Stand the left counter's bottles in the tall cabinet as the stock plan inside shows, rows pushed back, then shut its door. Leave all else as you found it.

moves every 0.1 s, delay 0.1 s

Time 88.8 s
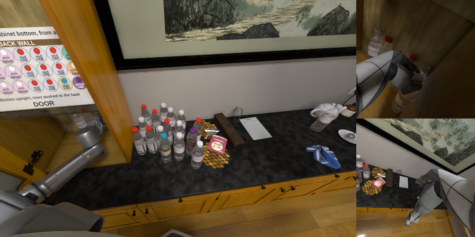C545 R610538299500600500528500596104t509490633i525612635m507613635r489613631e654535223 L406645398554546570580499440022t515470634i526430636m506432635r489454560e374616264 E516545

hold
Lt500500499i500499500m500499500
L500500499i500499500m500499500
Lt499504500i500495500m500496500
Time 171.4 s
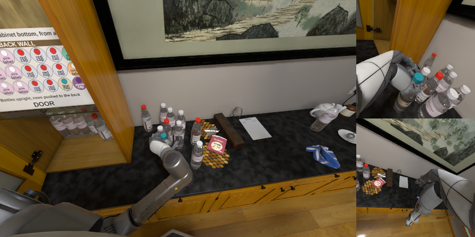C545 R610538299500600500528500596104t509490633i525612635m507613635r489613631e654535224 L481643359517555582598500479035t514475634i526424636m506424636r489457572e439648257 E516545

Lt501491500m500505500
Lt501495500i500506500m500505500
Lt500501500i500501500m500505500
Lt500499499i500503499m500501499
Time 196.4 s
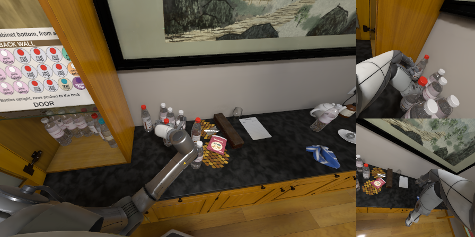C545 R610538299500600500528500596104t509490633i525612635m507613635r489613631e654535224 L483640381510554583599500488040t514477634i525421635m507421635r489457572e453645272 E516545

L499513517t500494500r500500499
L498506509t500499500i500501500m500501500r500499500
Lt500497500i500502500m500502500
Lt500502500i500501500m500501500
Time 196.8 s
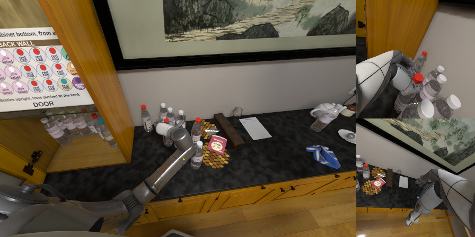C545 R610538299500600500528500596104t509490633i525612635m507613635r489613631e654534223 L483645388510554583599500488035t515474634i525423635m507423635r489456571e453643277 E516545

Lt500499500
Lt501496500i500504500m500504500r500501500
L499500500t501492500i500507500m500507500
Lt501494500i500510500m500510500
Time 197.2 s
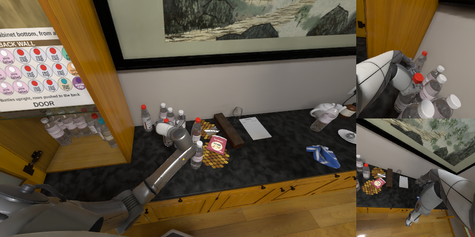C545 R610538299500600500528500596104t509490633i525612635m507613635r489613631e654534223 L483645388510554583599500487030t515472634i525426635m507425635r489456572e453644278 E516545

Lt500501500i500502500m500504500
Li500499499m500504500
Lt501490498i499504499m500501499r500500499
Lt502480495i499509498m500505498r500500497
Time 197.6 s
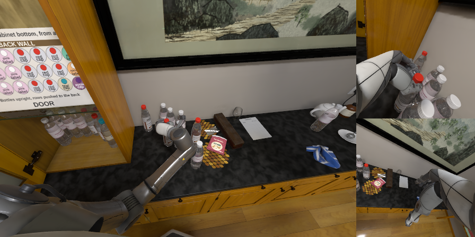C545 R610538299500600500528500596104t509490633i525612635m507613635r489613631e654535223 L483645388510554583599500488026t515472634i526428635m507432635r489457571e453643278 E516545

Lt503474492i498513497m500508496
L499497499t502477493i498513496m500509496r500500497
L499494499t502477493i498514496m499510496r500500497
L499490499t502478493r500500497e498498506
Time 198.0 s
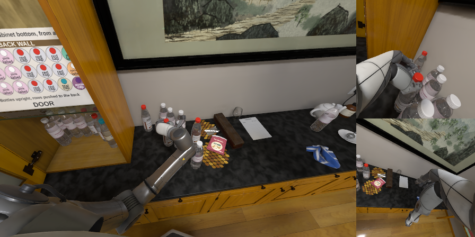C545 R610538299500600500528500596104t509490633i525612635m507613635r489613631e654534223 L483645388510555583599500487022t515469634i525429636m507432635r489457568e453643277 E516545

L498488499t502477493r500500497e496498509
L498491499t502477492r500499497e497498507
L499495498t502477493r500499497
L499497498t502477492r500499497
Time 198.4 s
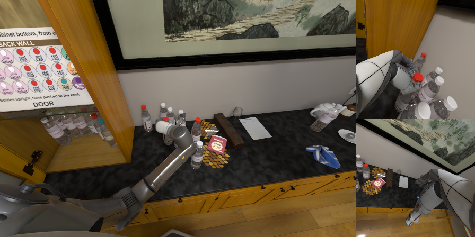C545 R610538299500600500528500596104t509490633i525612635m507613635r489613631e654534223 L483642388510555583599500487022t515469634i525429636m506432635r489456564e451643279 E516545

Lt502477492
L497498498t502477493m500509497r500499498
L489498490t502477493
L479498480t502477493r500499499e482506485
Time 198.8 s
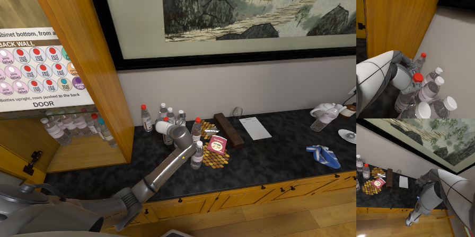C545 R610538299500600500528500596104t509490633i525612635m507613635r489613631e654534223 L482642387510555583599500487022t515469634i525429636m506432635r489455561e451643279 E516545

L470497471t502477493r500498499e464506483
L463497464t501477493m500509496e458505477
L460497461500501499500t501477493e461504468
L460498461t501477493e464503463
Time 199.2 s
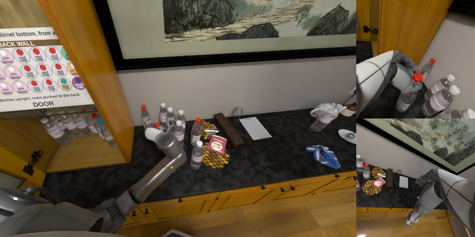C545 R610538299500600500528500596104t509490633i525612635m507613635r489613631e654534223 L469641374511555583599500487022t515469634i525429636m506432635r489453560e438645271 E516545

L460498461t501477492e471501457
L460498461t501477492
L459497462t501477492
L458497463501500500500t501477492
